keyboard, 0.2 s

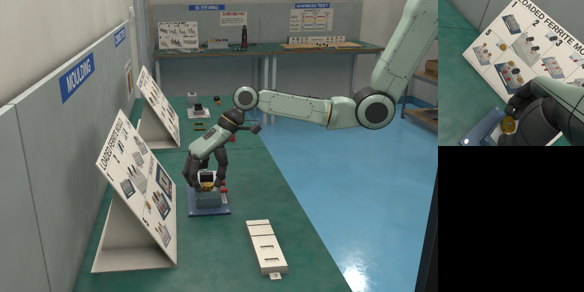R -39 516 1070, 0 100 0, -94 0 -35, 38, tips 19 27 149, 31 84 150, 8 84 150, -13 48 80. Base. Camera 597, 0 35 94, 100 1 0

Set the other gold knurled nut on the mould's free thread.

> d1 r10 w1 z3 thumb 1 -1 0 index 0 2 0 middle 1 3 0
